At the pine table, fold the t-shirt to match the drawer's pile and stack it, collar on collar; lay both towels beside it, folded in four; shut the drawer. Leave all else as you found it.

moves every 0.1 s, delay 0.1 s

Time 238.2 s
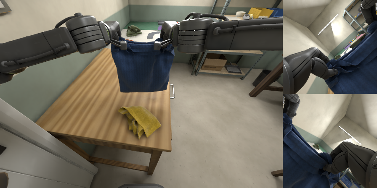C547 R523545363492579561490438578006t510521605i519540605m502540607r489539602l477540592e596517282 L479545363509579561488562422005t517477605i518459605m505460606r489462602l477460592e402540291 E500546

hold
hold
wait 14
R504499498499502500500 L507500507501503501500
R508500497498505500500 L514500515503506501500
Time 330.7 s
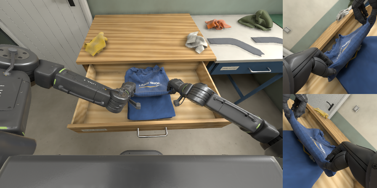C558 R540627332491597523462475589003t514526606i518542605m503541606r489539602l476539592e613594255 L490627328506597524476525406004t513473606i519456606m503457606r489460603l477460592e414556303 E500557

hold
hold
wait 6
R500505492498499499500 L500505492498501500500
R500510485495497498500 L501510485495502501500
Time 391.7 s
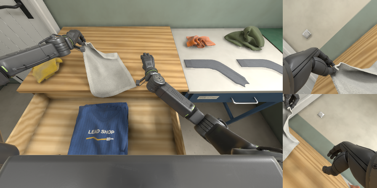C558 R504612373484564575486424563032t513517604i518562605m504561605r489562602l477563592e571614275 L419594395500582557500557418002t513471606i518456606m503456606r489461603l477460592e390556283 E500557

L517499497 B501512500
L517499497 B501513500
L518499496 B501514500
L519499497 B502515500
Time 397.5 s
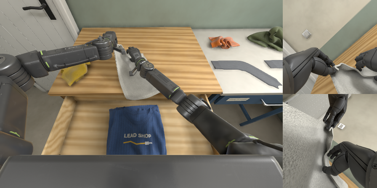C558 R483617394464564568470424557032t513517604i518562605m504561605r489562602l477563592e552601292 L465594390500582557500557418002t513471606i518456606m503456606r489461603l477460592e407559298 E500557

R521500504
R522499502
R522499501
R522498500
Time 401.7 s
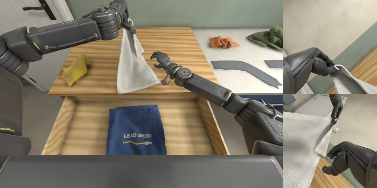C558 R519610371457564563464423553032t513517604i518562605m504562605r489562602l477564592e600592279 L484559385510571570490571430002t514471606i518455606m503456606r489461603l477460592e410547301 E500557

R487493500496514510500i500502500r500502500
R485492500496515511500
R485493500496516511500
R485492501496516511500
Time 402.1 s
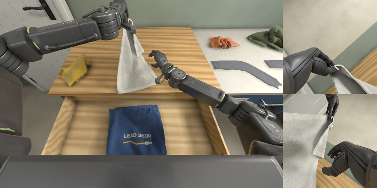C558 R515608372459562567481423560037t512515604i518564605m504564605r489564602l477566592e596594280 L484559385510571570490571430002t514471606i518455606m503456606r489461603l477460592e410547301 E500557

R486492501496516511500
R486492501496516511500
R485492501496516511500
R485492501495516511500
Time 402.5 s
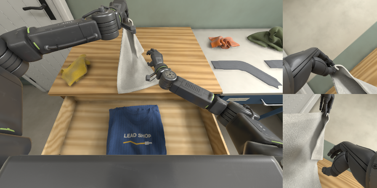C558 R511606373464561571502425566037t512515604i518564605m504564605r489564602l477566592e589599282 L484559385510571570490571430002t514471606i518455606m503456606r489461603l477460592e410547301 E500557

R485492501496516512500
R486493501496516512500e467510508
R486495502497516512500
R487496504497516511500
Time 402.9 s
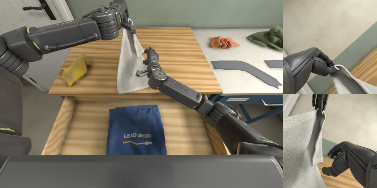C558 R506603374469560574524430567037t512515604i518564605m504564605r489564602l477566592e579603284 L484559385510571570490571430002t514471606i518455606m503456606r489461603l477460592e410547301 E500557

R487497504497516512500
R488499505498516512500
R488499505498516512500
R488499505498517512500
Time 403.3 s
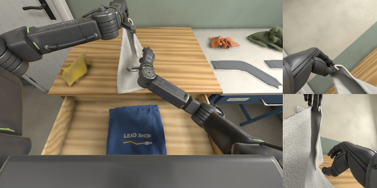C558 R502603376475558577545437563037t512515604i518564605m504564605r489564602l477566592e567606286 L484559385510571570490571430002t514471606i518455606m503456606r489461603l477460592e410547301 E500557

R488499505498517512500e455503501
R488499505498516512500e455500500
R488500506498516512500e457496502
R489500505498515511500e463490506
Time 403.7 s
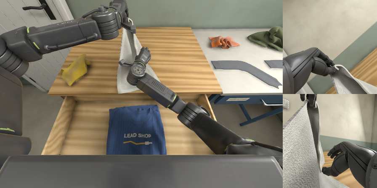C558 R499603378482557580565446554037t512515604i518564605m504564605r489564602l477566592e553607286 L484559385510571570490571430002t514471606i518455606m503456606r489461603l477460592e411547301 E500557

R492500503498511508500e475491507
hold
R499499499
R500498499500501501500
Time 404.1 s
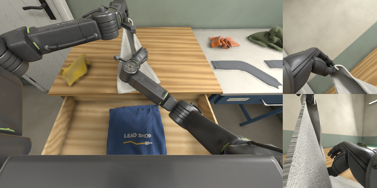C558 R496603379486558581575453547037t512515604i518564605m504564605r489564602l477566592e544605288 L484559385510571570490571430002t514471606i518455606m503456606r489461603l477460592e411547301 E500557

hold
R501499499
hold
R500499504e500494505
R499499510e500487512
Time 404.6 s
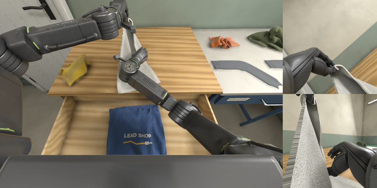C558 R496602379486557581575453546037t512515604i518564605m504564605r489564602l477566592e543605288 L484559385510571570490571430002t514471606i518455606m503456606r489461603l477460592e411547301 E500557

R498498515e500481516
R498498517e500479517
R500499516e500481515
R503499515e501484513
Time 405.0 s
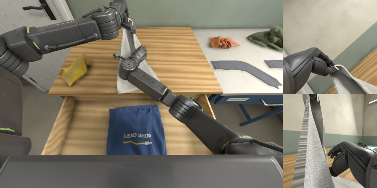C558 R495603384486557581575453546037t512515604i518564605m504564605r489564602l477566592e543600292 L484559385510571570490571430002t514471606i518455606m503456606r489461603l477460592e411547301 E500557

R505500514e502487510
R506501513e502488509
R507505509e503491506
R507509505e504495504
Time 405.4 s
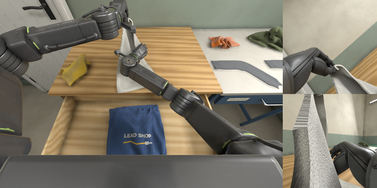C558 R496603389486557581575453546037t512515604i518564605m504564605r489564602l477566592e544595296 L484558385510571570490571430002t514471606i518455606m503456606r489461603l477460592e411547301 E500557

R506512501e503500500
R506513500e501504497
R504510499
R503506499
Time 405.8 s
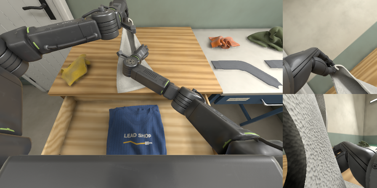C558 R498606390486557581575453546037t512515604i518564605m504564605r489564602l477566592e545595296 L484559385510571570490571430002t514471606i518455606m503456606r489461603l477460592e411547301 E500557

hold
hold
hold
hold
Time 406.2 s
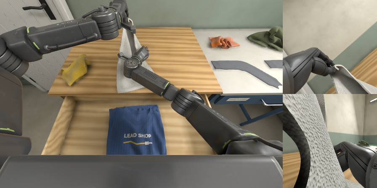C558 R499608391486557581575453546037t512515604i518564605m504564605r489564602l477566592e545596296 L484559385510571570490571430002t514471606i518455606m503456606r489461603l477460592e411547301 E500557

hold
Rt500502500i500497500m500498500r500498500l500499500
Rt500505500i500495500m500495500r500495500l500496500
Ri500495500
Rt500504500i500495500m500495500r500495500l500496500
Rt500503500i500494500m500495500r500495500l500495500
Rt500503500i500495500r500495500
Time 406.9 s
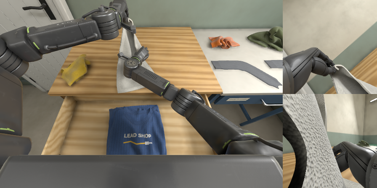C558 R498608390486557581575453546027t513519604i518559605m504559605r489559602l476562592e545596296 L484559385510571570490571430002t514471606i518455606m503456606r489461603l477460592e411547301 E500557

Rt500503500i500494500m500495500r500495500l501495500
Rt500503500i500494500m500495500r500495500l501494500
Rt500503500i500494500m500495500r500495500l500494500
Rt500504500i500494500m500495500r500495500l500495500
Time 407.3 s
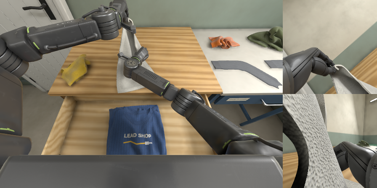C558 R498608390486557581575453546018t513522604i518552606m504554605r489553602l477556592e545596296 L484559385510571570490571430002t514471606i518455606m503456606r489461603l477460592e411547301 E500557

Rt500504500i500494499m500495500r500495500l500494500
Rt500504500i500494499m500495500r500495500l500494500
Rt500504500i500494499m500495500r500495500l500494500
Rt500504500m500495500r500495500l500494500
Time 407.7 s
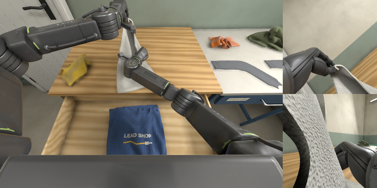C558 R498608390486557581575453546007t513527604i518544605m504547605r489547602l477549592e545596296 L484559385510571570490571430002t514471606i518455606m503456606r489461603l477460592e411547301 E500557

Rt500504500i500496499m500495500r500495500l500494500
Rt500505500i500496499m500495500r500495500l500494500
Rt500506500m500495500r500496500
Rr500497500
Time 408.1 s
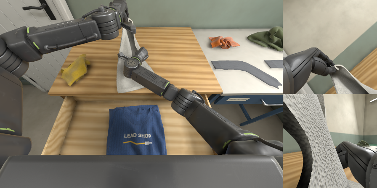C558 R498608390486557581575453546002t513528605i518542605m503543606r489541602l476542592e545596296 L484559385510571570490571430002t514471606i518455606m503456606r489461603l477460592e411547301 E500557

Rt500509498i499497499m500497498
Rt501514496i499493498m500494497
Rt501517494i499491496
hold
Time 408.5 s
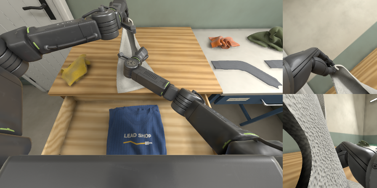C558 R498608390486557581575453546001t513529606i518543606m503542607r489538602l476539592e545596296 L484559385510571570490571430002t514471606i518455606m503456606r489461603l477460592e411547301 E500557

Rm501493497
Rt501517495
hold
hold
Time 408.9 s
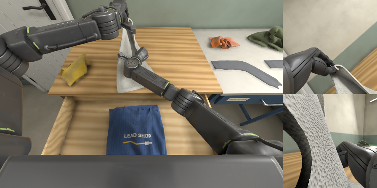C558 R498608390486557581575453546000t514529605i519541605m502540606r489538602l476539592e545596296 L484559385510571570490571430002t513471606i518455606m503456606r489461603l477460592e411547301 E500557

Ri498492497
R500500498
Rt500517494
hold
hold
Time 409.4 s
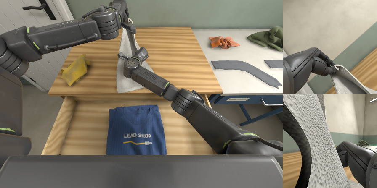C558 R498608390486557581575453546000t514530606i519542605m502540606r489538602l476539592e545596296 L484559385510571570490571430002t513471606i518455606m503456606r489461603l477460592e411547301 E500557

Re500496503
hold
hold
hold
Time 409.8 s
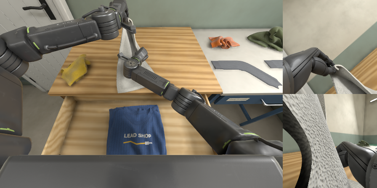C558 R498609390486557581575453546000t514530606i519542605m502540606r489538602l476539592e545595296 L484559385510571570490571430002t513471606i518455606m503456606r489461603l477460592e411547301 E500557

hold
R500499499
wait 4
R510495496500494495500e516506498 L499501499
R518490494500488489500e533511494 L497502499
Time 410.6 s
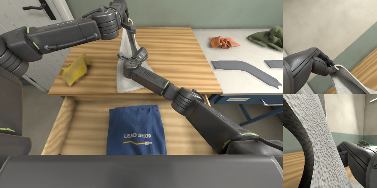C558 R498609390486557581575453546000t514530606i519542605m502540606r489538602l476539592e545595296 L484559385510571570490571430002t513471606i518455606m503456606r489461603l477460592e411547301 E500557

R525485491499484485500e543515490 L496503499
R527482491500483484500e545511491 L496503498
R525481491500482483500 L495503498
R523480493501482483500 L494504498
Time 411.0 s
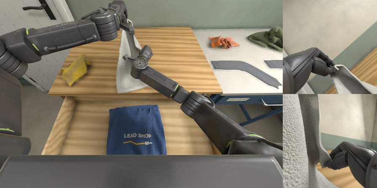C558 R504605388483561578560444557000t514530606i519542605m502540606r489538602l476539592e557599294 L483560385510571570490571430002t514471606i518455606m503456606r489461603l477460592e409547300 E500557

R521479493501482483500 L494504499
R520479494501482483500 L494504499
R519479494501481483500 L494504499
R517480494501482483500e534488495 L495503499
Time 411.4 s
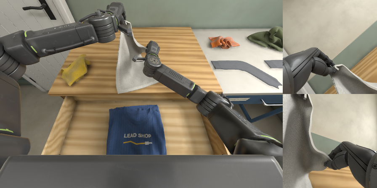C558 R511599386479564574535434567000t514531606i519542605m502539606r489538602l476539592e573596293 L481561385510571570490571430002t514471606i518455606m503456606r489461603l477460592e408548299 E500557

R513485496501487488500e521496494 L496502499
R507491497e509501495
hold
hold
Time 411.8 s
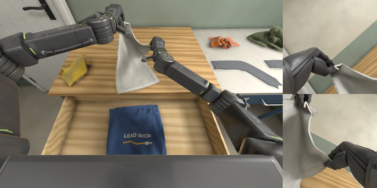C558 R515594385477567571514430570000t514531606i519542605m502539606r489538602l476539592e581594291 L479562385510571570490571430002t514471606i518455606m503456606r489461603l477460592e406549299 E500557

hold
hold
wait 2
R501497500505495499500 L500497496500501500500
R502495501510491499500 L500495494500502500500
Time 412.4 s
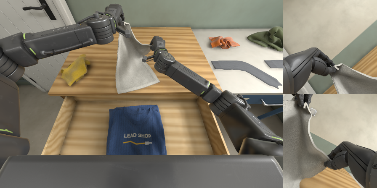C558 R516593385477567571513430570000t514531606i519542605m502539606r489538602l476539592e582594291 L479563385510571570490571430002t514471606i518455606m503456606r489461603l477460592e407549299 E500557

R503494502513487498500 L500493492500503500500e496493497
R503493502514485498500 L500493492499503500500
R503493502515485498500 L499493492499503501500
R502493502515485498500 L499493492499503501500
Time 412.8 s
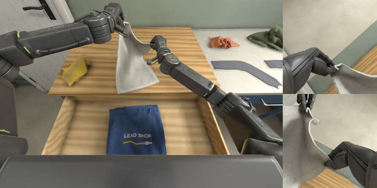C558 R516591386468557576502420560000t514531606i519542605m502539606r489538602l476539592e585594289 L479561383512571569488570430002t514471606i518455606m503456606r489461603l477460592e405548298 E500557

R502493502515485498500 L499493492499503501500
R502493502515484498500 L499493492499503500500
R502493502515484498500 L499492492499504500500
R503494502515485497500 L499493492
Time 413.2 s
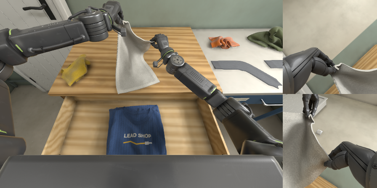C558 R516588387456544578491411545000t514531606i519542605m502539606r489538602l476539592e586598286 L478559381514572568485569430002t514471606i518455606m503456606r489461603l477460592e403546296 E500557

R504496503514486497500 L499493492499503500500
R505498502513486497500 L499493492499503500500
R504497499507485496500 L499493492499504500500
R502493495501484494500 L499493492
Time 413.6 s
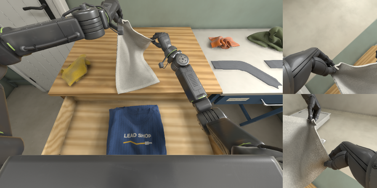C558 R517586389444534575481406529000t514531606i519542605m502539606r489538602l476539592e571609281 L478557378517573566482568429002t514471606i518455606m503456606r489461603l477460592e401545295 E500557

R502490493496483492500 L500493491499503500500
R502489493493483491500 L500492491499503500500
R502489493492483490500 L499493492499504501500
R502489493491484490500e525467519 L499493492499504501500
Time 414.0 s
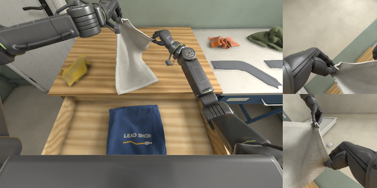C558 R517584387434542562468409527000t514531606i519542605m502539606r489538602l476539592e575604285 L478555376519574565480568429002t514471606i518455606m503456606r489461603l477460592e399543293 E500557

R502490494491484490500e519467519 L499493492
R502488493491485490500 L499493492499503500500
R505481489490493489500 L499493492499503500500
R508472483489503487500 L499493492499504500500
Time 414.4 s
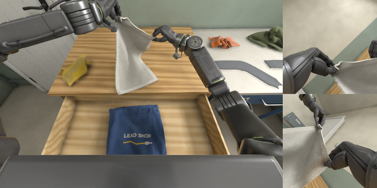C558 R517581384430555545453417529000t514531606i519542605m502538606r489538602l476539592e583593291 L478553374521574563476567429002t514471606i518455606m503456606r489461603l477460592e398542291 E500557

R510465479489511487500 L499492491
R511463477490514487500 L500492491500503500500
R511462477490514487500 L499493491499503500500
R510463478490515488500 L499493492499504500500
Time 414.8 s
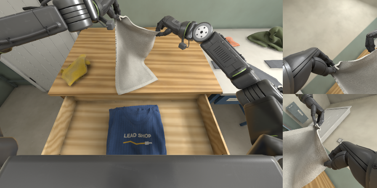C558 R520571378445571544445429544000t514531606i519542605m502539606r489538602l476539592e597578291 L477550371523575562474566430002t514471606i518455606m503456606r489461603l477460592e396540290 E500557

R510463480493517492500 L499494492499504500500
R510463481497519497500 L499493492
R511463482500520500500 L499493492499503501500
R511463483501521502500 L499493492499503501500
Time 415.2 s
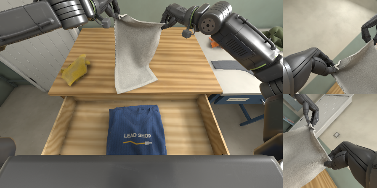C558 R524560372460578548449438559000t514531606i519542605m502539606r489538602l476539592e605564289 L477548369525576560471566430002t514471606i518455606m503456606r489461603l477460592e395539288 E500557

R511463483502521502500 L499493492499504501500
R510464482501520502500 L499492490499503500500e496492494
R507468474499514500500 L499488480497502501500
R503472465495508498500 L500484468494501503500
